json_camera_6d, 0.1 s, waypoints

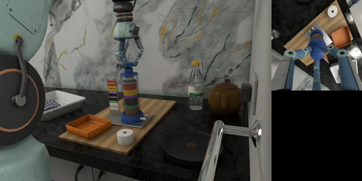R -28 -103 805, 7 96 26, -99 4 11, 34, tips 0 -24 147, 22 13 147, -23 13 147. Base. Camera 369, -7 -96 -28
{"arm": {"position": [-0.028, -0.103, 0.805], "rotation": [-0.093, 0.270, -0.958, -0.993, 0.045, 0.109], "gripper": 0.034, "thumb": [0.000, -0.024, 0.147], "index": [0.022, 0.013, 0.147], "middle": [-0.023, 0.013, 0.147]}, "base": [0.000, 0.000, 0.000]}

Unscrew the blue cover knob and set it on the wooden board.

{"arm": {"position": [-0.028, -0.103, 0.805], "rotation": [0.681, 0.145, -0.718, -0.728, 0.233, -0.644], "gripper": 0.021, "thumb": [0.000, -0.020, 0.145], "index": [0.018, 0.009, 0.145], "middle": [-0.016, 0.010, 0.144]}, "base": [0.000, 0.000, 0.000]}
